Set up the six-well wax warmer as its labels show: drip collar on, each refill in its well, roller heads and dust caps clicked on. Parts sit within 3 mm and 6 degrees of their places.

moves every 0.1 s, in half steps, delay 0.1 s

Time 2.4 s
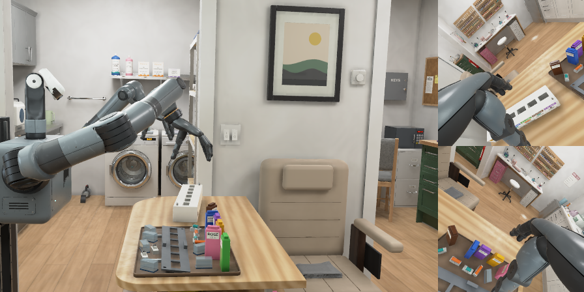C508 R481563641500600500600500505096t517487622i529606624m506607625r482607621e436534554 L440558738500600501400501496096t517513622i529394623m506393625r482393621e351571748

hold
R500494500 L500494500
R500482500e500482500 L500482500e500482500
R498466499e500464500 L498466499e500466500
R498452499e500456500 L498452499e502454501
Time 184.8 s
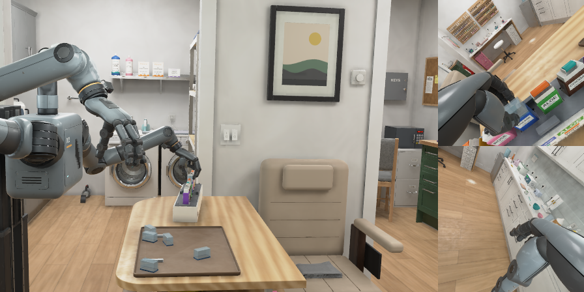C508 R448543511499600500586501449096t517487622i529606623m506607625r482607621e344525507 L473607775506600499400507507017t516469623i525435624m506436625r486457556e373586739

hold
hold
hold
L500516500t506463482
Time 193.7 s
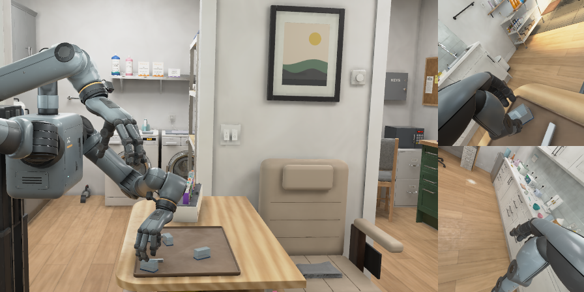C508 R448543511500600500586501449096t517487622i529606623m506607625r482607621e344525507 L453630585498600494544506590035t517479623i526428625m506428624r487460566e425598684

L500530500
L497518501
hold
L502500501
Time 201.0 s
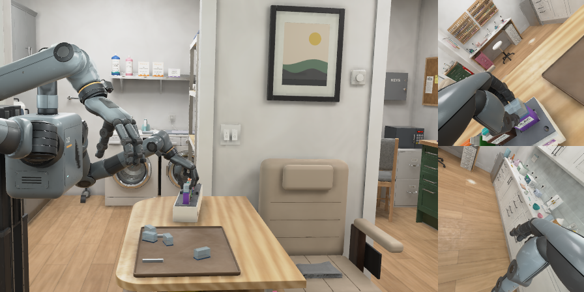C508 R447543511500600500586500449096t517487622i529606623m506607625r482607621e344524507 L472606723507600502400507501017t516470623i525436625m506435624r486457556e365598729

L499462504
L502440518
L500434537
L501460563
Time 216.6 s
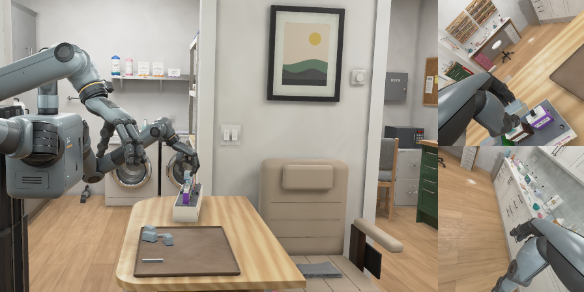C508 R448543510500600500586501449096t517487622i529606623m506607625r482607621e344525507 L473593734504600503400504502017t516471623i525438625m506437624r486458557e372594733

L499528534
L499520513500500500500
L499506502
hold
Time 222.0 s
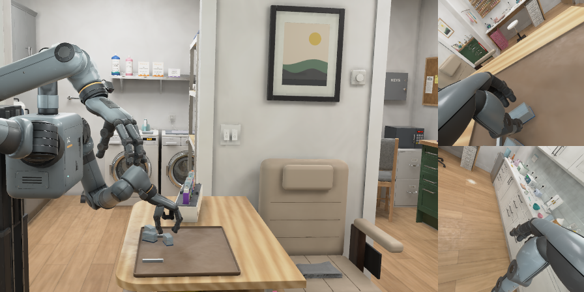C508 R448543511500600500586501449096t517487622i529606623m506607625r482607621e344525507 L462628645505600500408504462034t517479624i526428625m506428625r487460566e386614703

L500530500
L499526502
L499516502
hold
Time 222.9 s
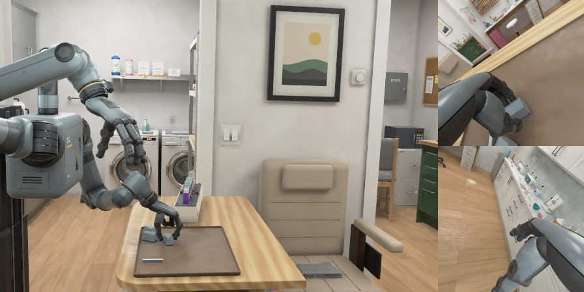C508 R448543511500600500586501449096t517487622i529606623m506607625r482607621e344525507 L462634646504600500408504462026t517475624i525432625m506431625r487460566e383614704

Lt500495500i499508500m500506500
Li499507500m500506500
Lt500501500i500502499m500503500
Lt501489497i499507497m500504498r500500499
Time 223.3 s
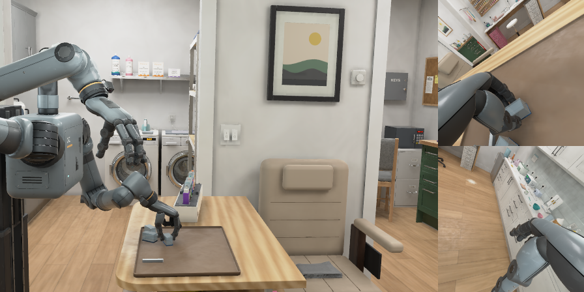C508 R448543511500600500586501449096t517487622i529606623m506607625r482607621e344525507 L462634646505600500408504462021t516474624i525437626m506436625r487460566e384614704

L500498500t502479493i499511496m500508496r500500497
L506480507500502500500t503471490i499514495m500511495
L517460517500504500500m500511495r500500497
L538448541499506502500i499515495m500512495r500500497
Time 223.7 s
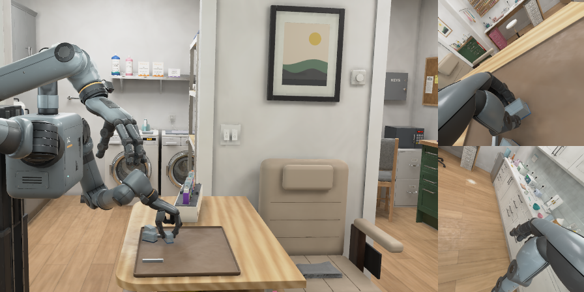C508 R448543511500600500586501449096t517487622i529606623m506607625r482607621e344525507 L463630647504600500407504463018t516472623i525437625m506436625r487460563e385614705

L558444564499508502500e531478531
L573446581498512499500r500500497e531472542
L579448589498512499500e529470542
L577450593500512500500r500499497
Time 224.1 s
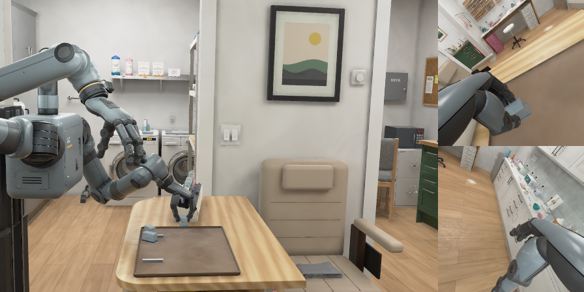C508 R448543511500600500586501449096t517487622i529606623m506607625r482607621e344525507 L478618664504600499404503471018t516472623i525438625m506437624r487460560e392608713

L574450596501514498500
L558446603501516498500
L536442609500516500500t504473491r500499498
L510440611498516499500
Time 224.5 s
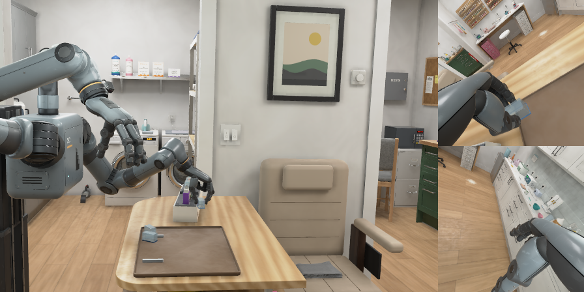C508 R448543511500600500586501449096t517487622i529606623m506607625r482607621e344525507 L491607687503600499402503482018t516472624i525438625m506437624r487458558e395601721

L484440612499516497500
L456444605501516498500
L439450599500516500500
L433464592500516500500
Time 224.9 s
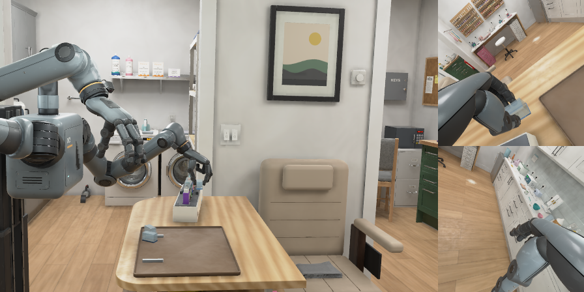C508 R448543511500600500586501449096t517487622i529606623m506607625r482607621e344525507 L483595710504600498400504495018t516472624i525437625m506437625r487458556e384596730

L437482583500514500500
L458510557502510501500
L479530531
L493524512
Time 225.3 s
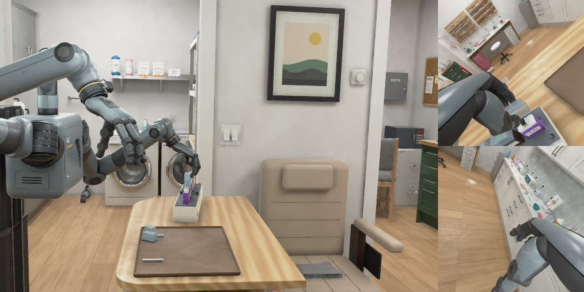C508 R447543511500600500586501449096t517487622i529606623m506607625r482607621e344525507 L473596724504600499400504502018t516472624i525437625m506437625r487458556e373596731

L499508502499500502500
hold
L500500500
L500502500t505469488i499517494m500514494r500499500
L497512501503498499500t506463483i498521492m500517492
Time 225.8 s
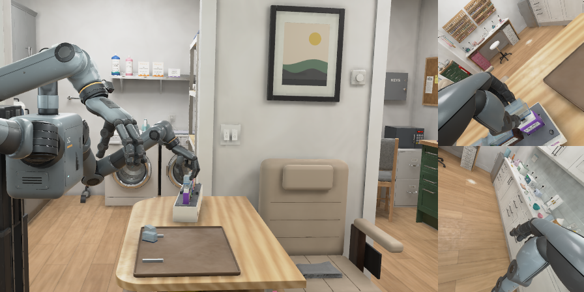C508 R448543511500600500586501449096t517487622i529606623m506607625r482607621e344525507 L473597724504600498400504503018t516472624i525437625m506437625r487458556e372597731

L497522501505494498500t507462482m500518491
L498530499i498522491
L498534499
L500538500
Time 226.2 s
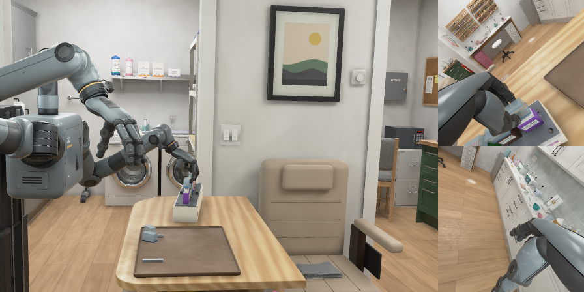C508 R448543511500600500586501449096t517487622i529606623m506607625r482607621e344525507 L473602724505600501400505500017t517471623i525437625m506437624r486457556e369599729

L500538500
L500536500
L498540499
L500542500t505463483
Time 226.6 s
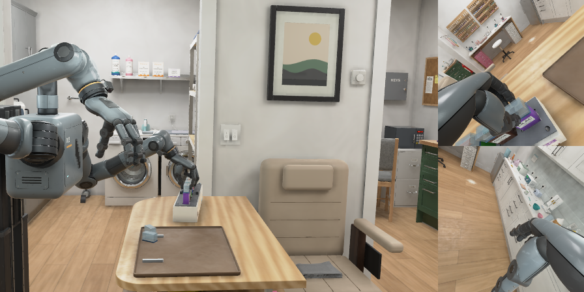C508 R447543510500600500586500449096t517487622i529606623m506607625r482607621e344525507 L473606724507600501400507500017t517471623i525437625m506437624r486457556e367600728

L501538503
L501520503
L499504502
L499500502
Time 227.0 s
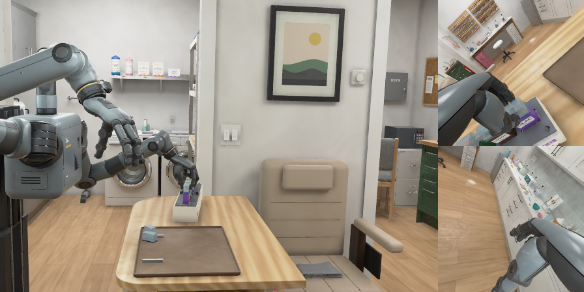C508 R447543510500600500586500449096t517487622i529606623m506607625r482607621e344525507 L473606724506600501400506500017t516471623i525437625m506437624r486457556e367599728

hold
L498502499
hold
hold
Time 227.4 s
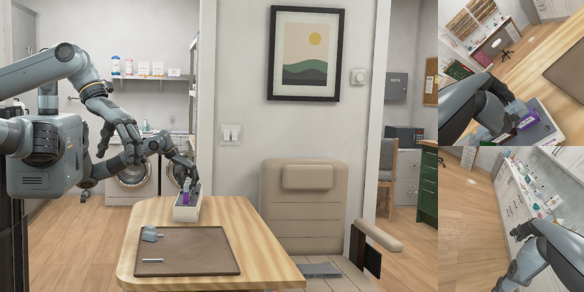C508 R447543511500600500586501449096t517487622i529606623m506607625r482607621e344525507 L473606724505600501400505500017t516471623i525437625m506437624r486457556e367599728

L502482501
L500460500
L499432502
L499418513
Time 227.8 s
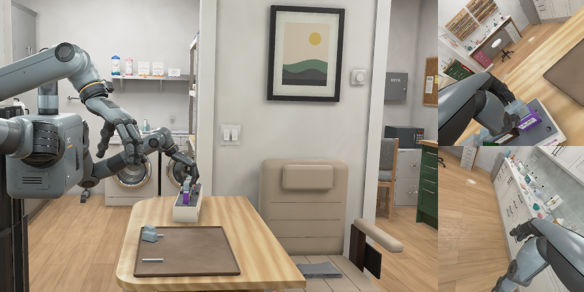C508 R448543511499600500586501449096t517487622i529606623m506607625r482607621e344525507 L473600724504600501400504500017t516471623i525437625m506437624r486457556e371597730

L501438552
L502468593
L503492613498500499500
L503506617
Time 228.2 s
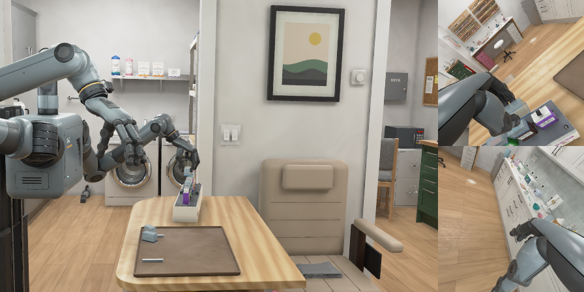C508 R448543510500600500586501449096t517487622i529606623m506607625r482607621e344525507 L473589738504600501400504500017t516471623i525437625m506437624r486457556e374592734

L502514615
L501516610
L501520601
L500522586501500498500
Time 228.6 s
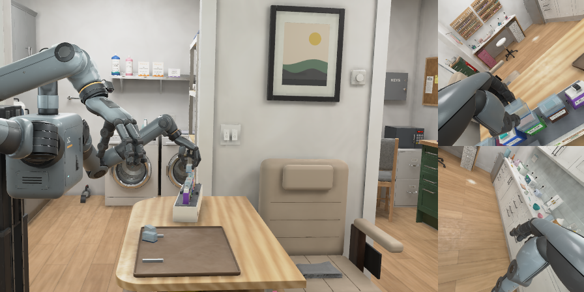C508 R448543511500600500586501449096t517487622i529606623m506607625r482607621e344525507 L473592763504600500400504500017t516471623i525437625m506437624r486457556e376588737

L500526560
L500526537
L500514515
L501504503
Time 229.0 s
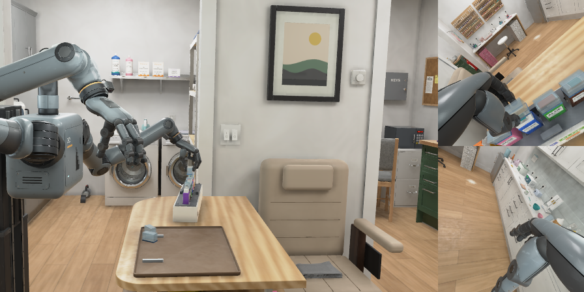C508 R448543511500600500586500449096t517487622i529606623m506607625r482607621e344525507 L473598775505600500400505500017t516471623i525437625m506437624r486457556e377587738

hold
hold
L500512500
L499526502
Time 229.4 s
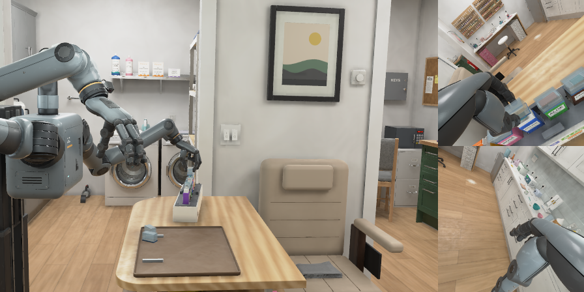C508 R448543511500600500586501449096t517487622i529606623m506607625r482607621e344525507 L473598775505600501400505500017t516471623i525437625m506437624r486457556e377587737

L500534500
L500534500
L500532500
L500532500
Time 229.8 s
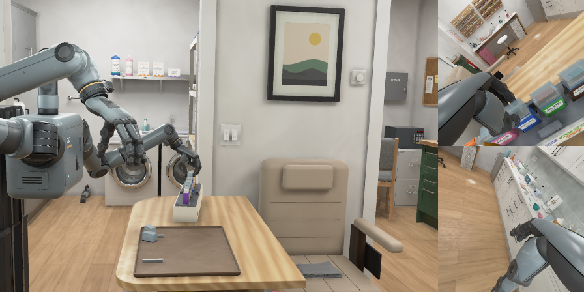C508 R448543511500600500586501449096t517487622i529606623m506607625r482607621e344525507 L473605775505600500400505500017t516471623i525437625m506437624r486457556e376590736

L500532500
L500542500
L502542501
L500538500
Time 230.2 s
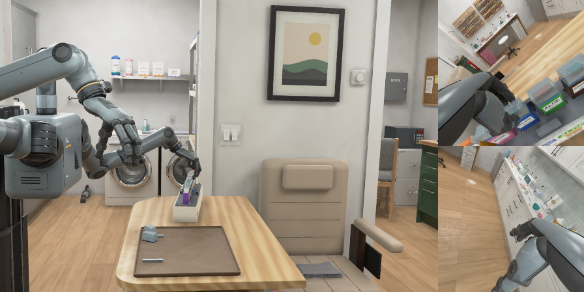C508 R447543510500600501586500449096t517487622i529606623m506607625r482607621e344525507 L473607775507600502400507500017t516471623i525437625m506436624r486457556e376591735

L499520502
L499504502
L502502501
L500502500
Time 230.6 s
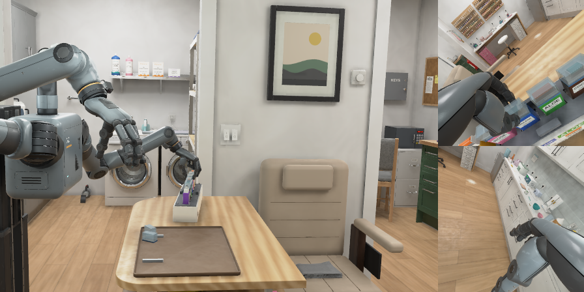C508 R448543511500600500586501449096t517487622i529606623m506607625r482607621e344525507 L473606775505600501400505500017t516471623i525437625m506436624r486457556e376590736

hold
hold
hold
Lt504471489i499517494m500514494
Lt501490497i500506498m500505498
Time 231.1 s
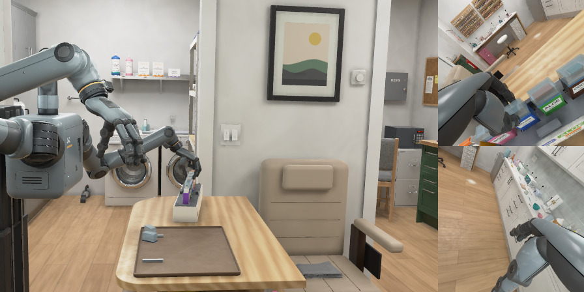C508 R448543511500600500586501449096t517487622i529606623m506607625r482607621e344525507 L473606775505600501400505500018t516471623i525437625m506436624r486457556e376590736

Lt500501500i500499500m500499500
L500498500t500501500i500499500
L501480498t500501500i500498500m500498500
L498454493500504500500t500501500i500498500m500498500
L492428471500514500500t500504500i501493500m500495500r500501502
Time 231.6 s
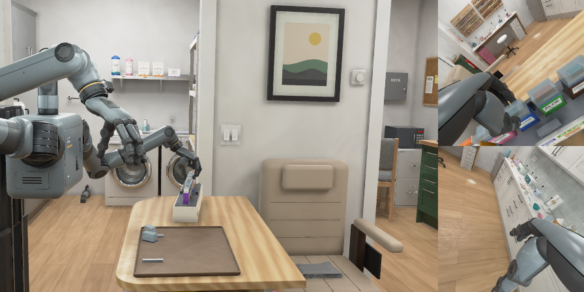C508 R448543511499600500586501449096t517487622i529606623m506607625r482607621e344525507 L473604775505600500400505501023t516474623i525435625m506434625r486457556e376589737

L485422445500526500500t501506500i501492500m500494500r500501505
L480446415500540500500t501505500i501495499r500501505
L473480395500550500500t501502500m500498500r500501505
L472508386498556499500r500501505
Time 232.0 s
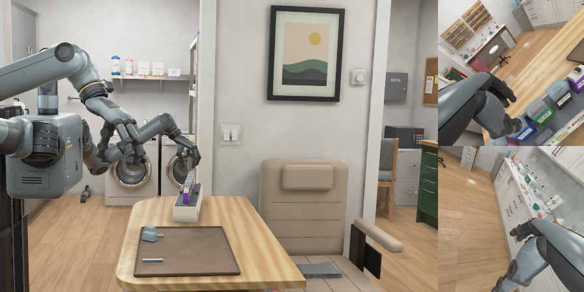C508 R448543511500600500586501449096t517487622i529606623m506607625r482607621e344525507 L470590761505600500403505524034t517479623i526428625m506428625r487458561e375588737

L473526384497558501500r500501504
L471536383499558502500r500501503
L471538383497556501500
L472540381497556501500
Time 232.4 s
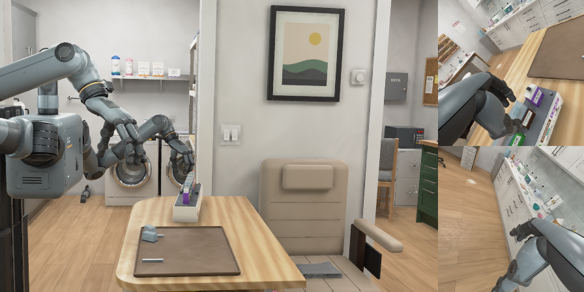C508 R448543511499600500586501449096t517487622i529606623m506607625r482607621e344525507 L464596735504600498421505562034t517479623i526428624m506428625r487460566e371593734

L474540382497556501500
L473540384499558502500
L471538383499558502500
L473538384497556501500
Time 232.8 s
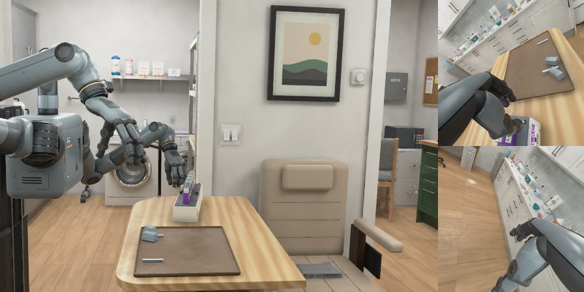C508 R448543511499600500586501449096t517487622i529606623m506607625r482607621e344525507 L458604710502600497454504589034t517479623i526428624m506428625r487460566e371597731

L473538384497556501500e513494505
L473538384497556501500e522488509
L472538386499554502500
L472540386500554500500
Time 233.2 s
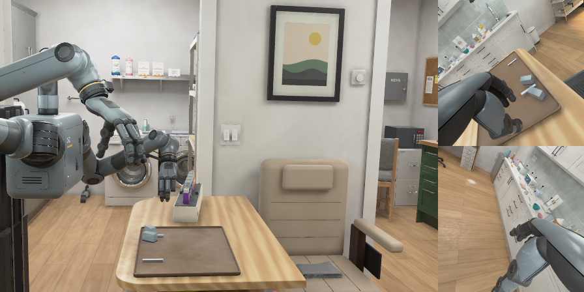C508 R448543511500600500586500449096t517487622i529606623m506607625r482607621e344525507 L452612684500600495495505600034t517479623i526428624m506428625r487460566e376596731

L473542384498556499500
L476542392497552501500
L479542406499544502500
L483540433500532500500
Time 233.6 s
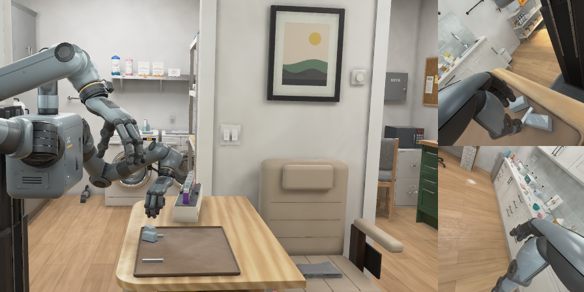C508 R448543511500600500586500449096t517487622i529606623m506607625r482607621e344525507 L446621659498600496535505594034t517479623i526428624m506428625r487460566e389599725

L488534459498520499500
L494520483
L499506497500502500500
hold
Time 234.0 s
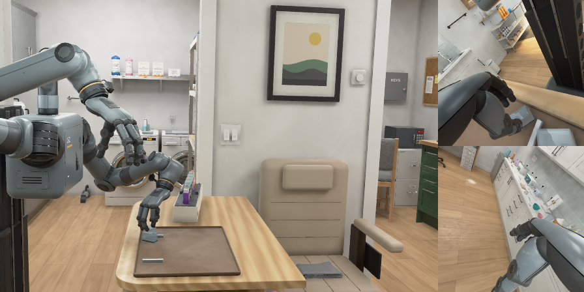C508 R448543511500600500586501449096t517487622i529606623m506607625r482607621e344525507 L444627651497600496547505588034t517479623i526428624m506428625r487460566e391601723

hold
L503514499
L505528498499498497500
L503534499
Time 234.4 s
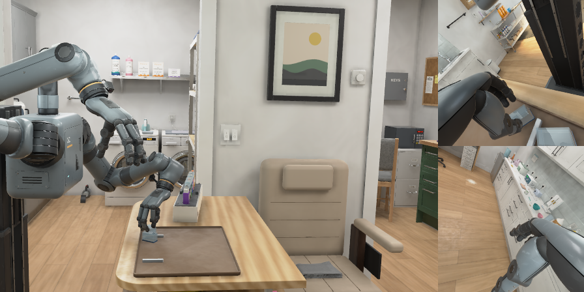C508 R448543511500600500586501449096t517487622i529606623m506607625r482607621e344525507 L444629651497600496547505588034t517479623i526428624m506428625r487460566e391601722

L502530501
L500518500
L500506500
hold
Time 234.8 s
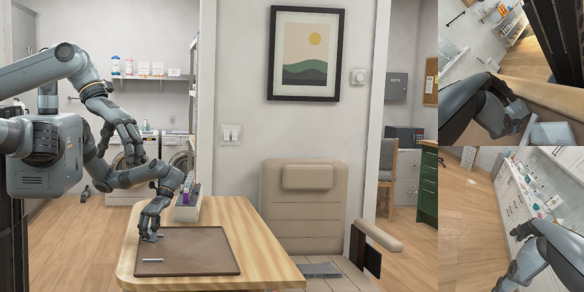C508 R448543511500600500586501449096t517487622i529606623m506607625r482607621e344525507 L445635651498600496547505588034t517479623i526428624m506428625r487460566e389602722

hold
L500500500t500496500i500504500m500505500
L500502500
L500500500t500496500m500505500
Lt500497500i500503500m500505500
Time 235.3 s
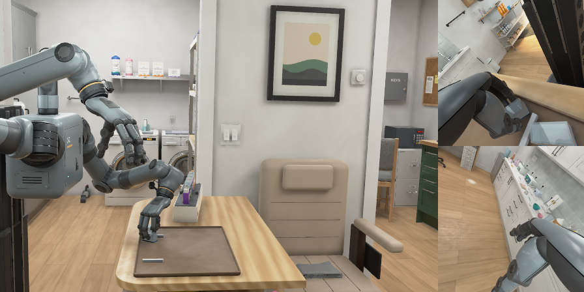C508 R448543511500600500586501449096t517487622i529606623m506607625r482607621e344525507 L445635651498600496547505588027t517475623i526431624m506432625r487460566e389602722

Lt500497500i500503500m500505500
Lt500497500i500503500m500505500
Lt500501500i500503500m500500499
L500496500i500503500m500499499
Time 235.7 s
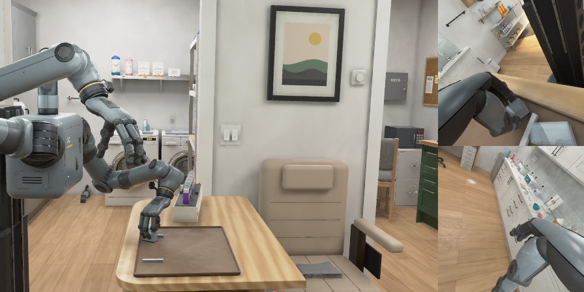C508 R448543511500600500586501449096t517487622i529606623m506607625r482607621e344525507 L445635651498600496547505588022t517474623i525434624m506436625r487460566e389602722

L501478503i500504500
L503456508500494500500i500504500
L508436523500480500500t500494499i500501500m500502500e496492511
L514422540500468500500t501483496i500504498m500506498r500500498e484490517
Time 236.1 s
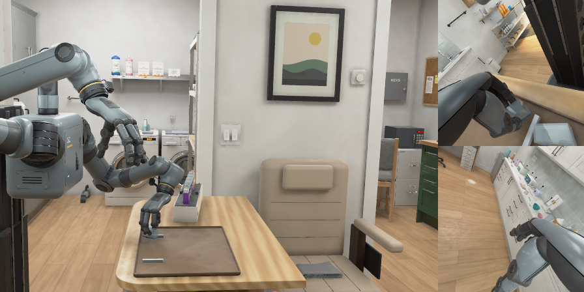C508 R448543511499600500586501449096t517487622i529606623m506607625r482607621e344525507 L445628652498600496543505590023t517476623i525437625m506435624r487460566e389600724

L519430555500456500500t503475492i499509496m500510496r500500497e472488521
L524444563500450500500t503475492i499512496m500511495
L525458566500446500500i499513496m500512495r500500497
L525466566500446500500r500500497
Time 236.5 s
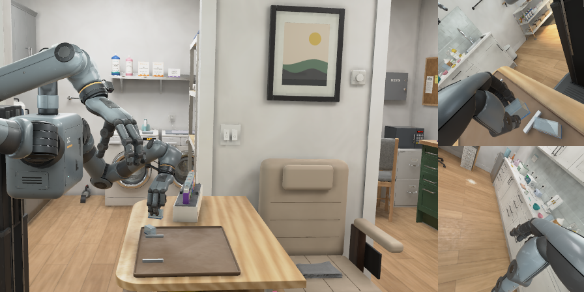C508 R448543511500600500586501449096t517487622i529606623m506607625r482607621e344525507 L450614665500600495510505599018t517471623i525436624m506436624r487460563e382598728

L525468566500446500500
L526470564500446500500r500500497
L524470563502448501500
L525470566502448501500e478500502
